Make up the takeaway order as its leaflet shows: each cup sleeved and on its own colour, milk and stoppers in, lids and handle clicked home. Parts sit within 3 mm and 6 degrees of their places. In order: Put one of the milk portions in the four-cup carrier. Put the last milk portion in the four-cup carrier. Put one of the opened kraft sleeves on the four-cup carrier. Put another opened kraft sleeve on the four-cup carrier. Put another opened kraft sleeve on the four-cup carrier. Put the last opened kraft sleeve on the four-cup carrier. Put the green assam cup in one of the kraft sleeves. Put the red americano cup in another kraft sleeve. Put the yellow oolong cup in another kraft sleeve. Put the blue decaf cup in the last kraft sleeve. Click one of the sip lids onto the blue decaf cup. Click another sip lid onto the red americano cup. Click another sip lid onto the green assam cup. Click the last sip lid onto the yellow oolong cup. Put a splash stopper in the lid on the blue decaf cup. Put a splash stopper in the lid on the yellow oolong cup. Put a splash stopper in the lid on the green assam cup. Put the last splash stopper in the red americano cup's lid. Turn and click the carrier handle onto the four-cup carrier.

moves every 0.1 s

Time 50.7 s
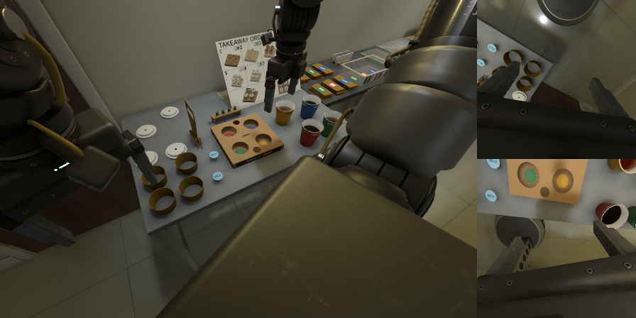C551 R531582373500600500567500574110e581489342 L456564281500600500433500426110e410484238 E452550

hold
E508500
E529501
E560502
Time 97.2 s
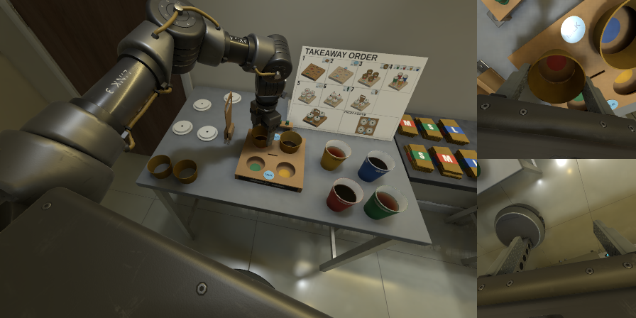C553 R645582248500600500592500461110e631488191 L522630375500600500550500413079e470537351 E523553

L500504500
hold
hold
L499501500500500500521
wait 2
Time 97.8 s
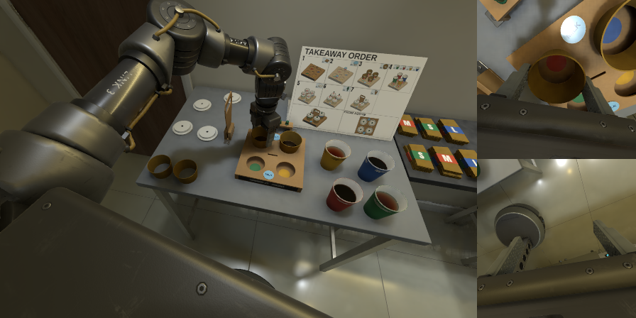C553 R645582248500600500592500461110e631488191 L522631375500600500550500413079e470538351 E523553

hold
hold
hold
L500494500
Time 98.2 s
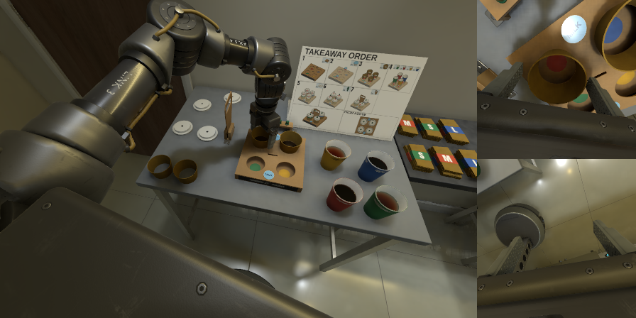C553 R645582248500600500592500461110e631488191 L522631375500600500550500413100e470538351 E523553

L500483500e499485498
L495474493500501500500
L486471482
L476477472500502500500
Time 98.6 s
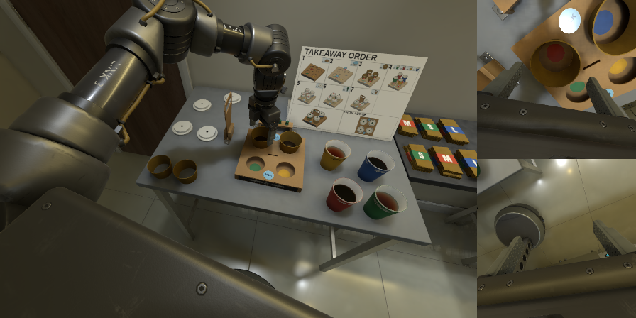C553 R645582248500600500592500461110e631488191 L519622371500600500549500413100e465530351 E523553

L468489466500503500500
L462498464
L459502465499502500500
L456504467499503500500
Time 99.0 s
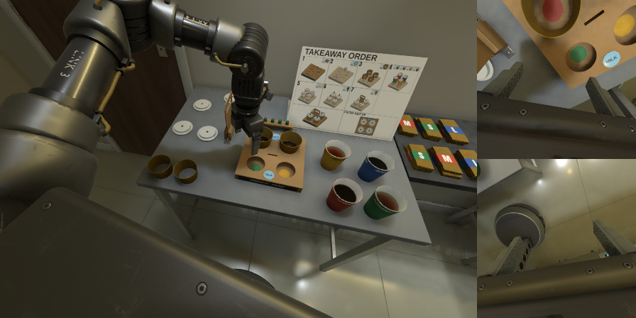C553 R645582248500600500592500461110e631488191 L505619357500600501546501411100e448527353 E523553

L454504470499503500500e458498499
L451504474499503501500
L450504479499503501500
L448505483499503500500
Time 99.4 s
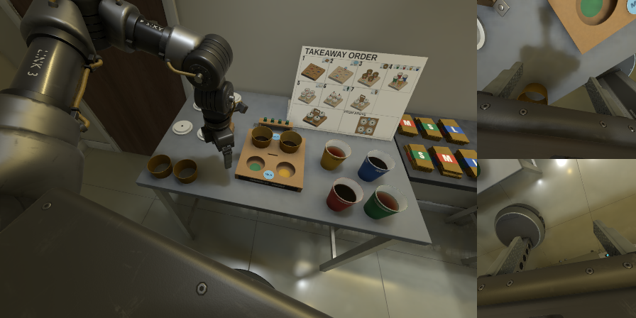C553 R645582248500600500592500461110e631488191 L484621346500600501542501409100e429527353 E523553

L448506487499502500500
L450507491500502500500
L454509494500502501500
L463511497500502501500e465507488
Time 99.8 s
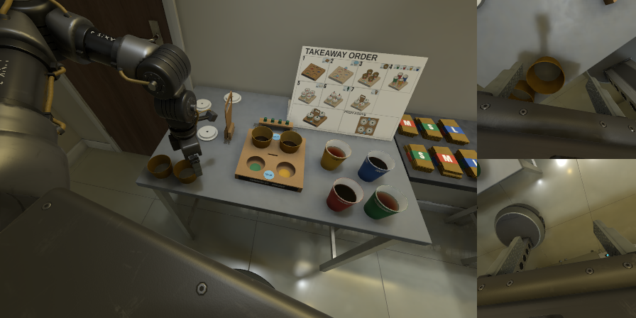C553 R645581248500600500592500461110e631488191 L463624342500600501539500408100e408531348 E523553

L474511499e476507491
L486507500
L494504500
L499501500
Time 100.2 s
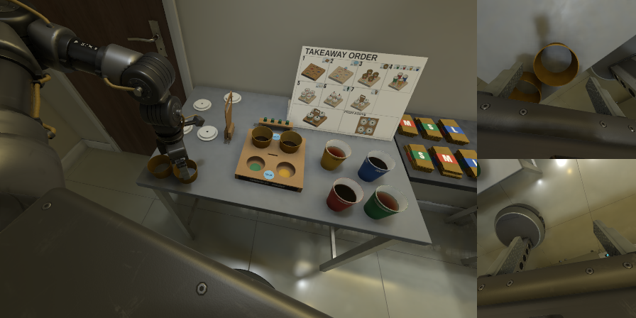C553 R645582248500600500592500461110e631488191 L456627342500600500538500407100e401533345 E523553

hold
hold
L500511501
L501521501
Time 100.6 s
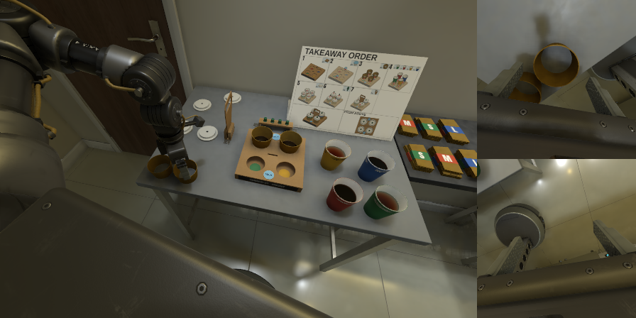C553 R645582248500600500592500461110e631488191 L456629342500600501538501407100e401534346 E523553

L501524501499500500500
L501520501
L500514500
L500508499
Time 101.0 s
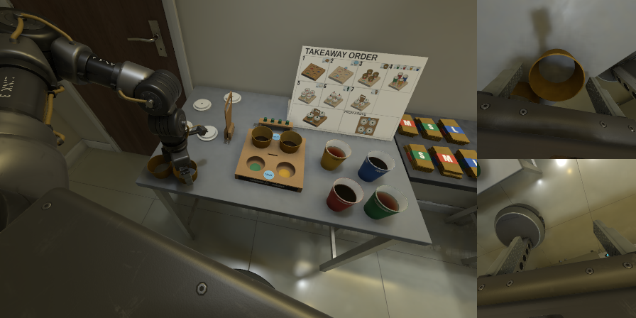C553 R645582248500600500592500461110e631488191 L456637342500600500538500407100e403540347 E523553

hold
L500501500
hold
hold
L499500500500500500477
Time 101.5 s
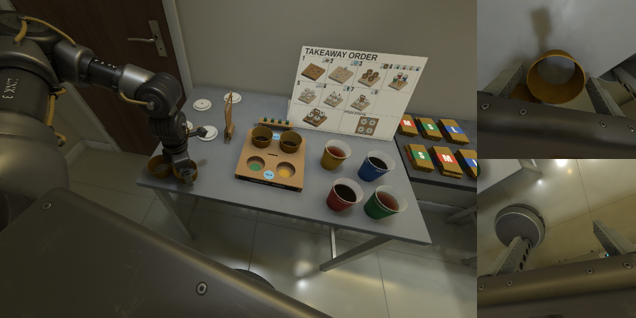C553 R645582248500600500592500461110e631488191 L456638342500600500538500407100e403541347 E523553

hold
hold
hold
L500498500
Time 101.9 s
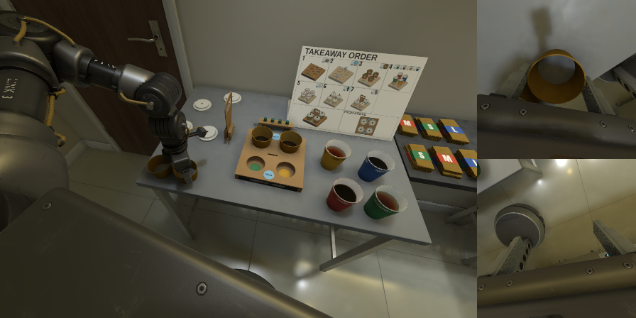C553 R645582248500600500592500461110e631488191 L456638342500600500538500407080e403541347 E523553

L500488500
L501476500
L506465500e501474497
L514459500e509470499
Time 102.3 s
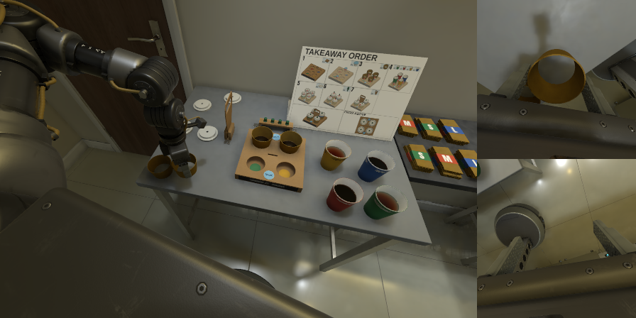C553 R645582248500600500592500461110e632489191 L458627342500600500538500407079e402535346 E523553

L530468500500499500500e527474506
L544480501500498500500e544481512
L553489501500498500500e556486514
L555493501500498500500
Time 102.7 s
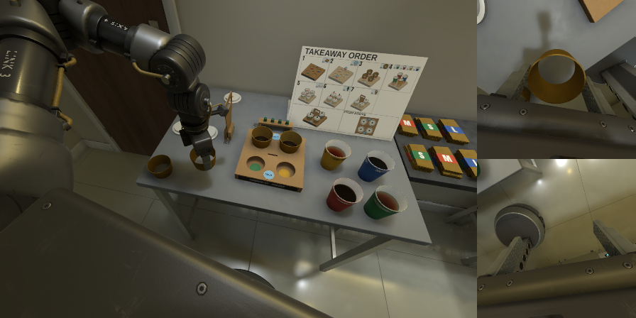C553 R645582248500600500592500461110e631488191 L476619342500600500540500408079e418525350 E523553

L554495500500498500500
L554495500500497500500
L555495500500497500500
L554495501500498500500
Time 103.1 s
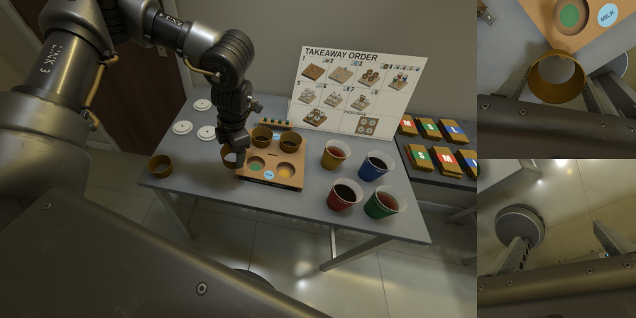C553 R645582248500600500592500461110e631488191 L500616342499600500544500410079e442524353 E523553

L555494501500498499500e551495495
L554494501500498499500
L554495501500498500500
L554496501500498500500
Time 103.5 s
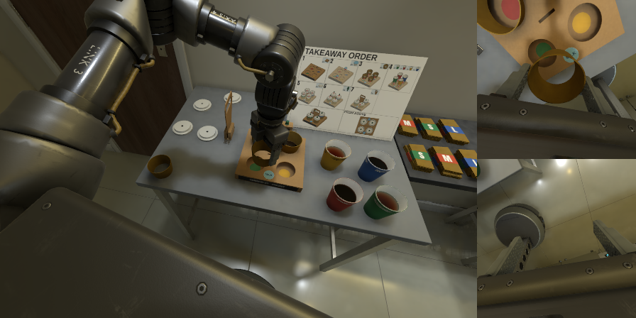C553 R645582248500600500592500461110e631488191 L523614343499600499547500411079e464523350 E523553

L550499500500498499500
L544502500501498499500
L532504501
L520505501500499500500
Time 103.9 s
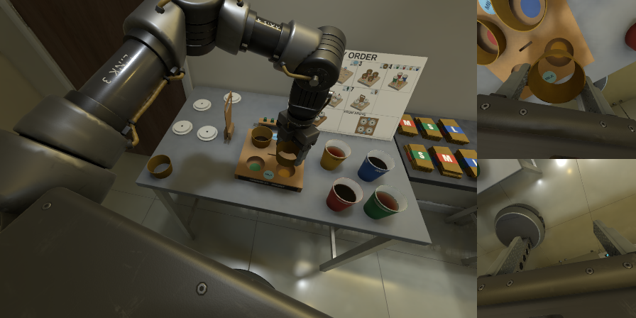C553 R645582248500600500592500461110e631488191 L540615343499600500549500413079e481525344 E523553

L509504501
L502502500
L500501500501500499500
hold
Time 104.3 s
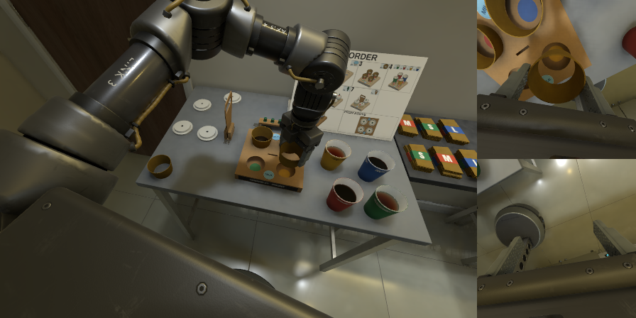C553 R645582248500600500592500461110e631488191 L541616343500600500549500413079e484526343 E523553

hold
L499517500
L499533500
L499534500
